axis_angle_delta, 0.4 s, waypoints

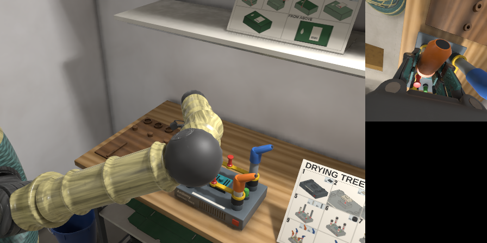R 635 -403 196, 0 0 -100, 100 -2 0, 38. Camera -209 -933 988, 70 47 -54, 56 -83 0

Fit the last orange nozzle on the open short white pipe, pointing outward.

position: -0.1 0.2 -1.0; gripper: 3.0
